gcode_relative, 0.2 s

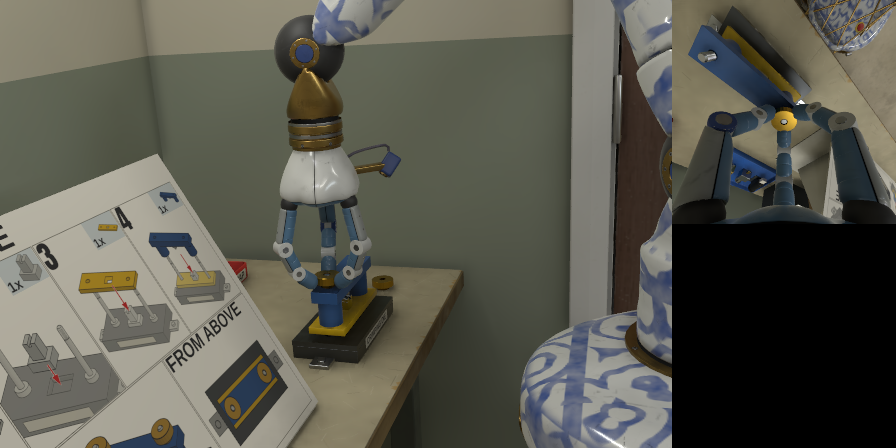R 462 -75 98, 0 1 -100, -24 97 1, 23, tips 0 -20 146, 17 10 146, -17 10 146. Base. Camera 153 714 408, 33 -90 -29, -94 -33 -7

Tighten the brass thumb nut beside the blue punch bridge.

G91 G1 X0.0 Y0.0 Z0.0 A0.0 B0.1 C-24.1 S8.3
